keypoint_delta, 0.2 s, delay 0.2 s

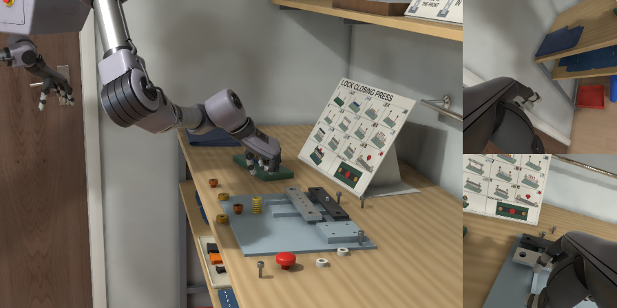R 87 491 1595, -3 95 33, 100 3 -1, 18, tips 15 23 124, 22 70 126, 5 43 74, -11 40 66, -27 37 59. L -561 415 2057, 0 100 0, -61 0 -79, 96, tips 15 12 123, 26 -105 124, 5 -106 125, -16 -106 122, -40 -102 103. Base. Camera 589, 0 27 96, 100 -1 0

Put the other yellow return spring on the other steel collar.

R486523432496499501505499501t500500500i500500500m500500500r500500500l500500500 L500500500500500500500500500t500500500 B500500500
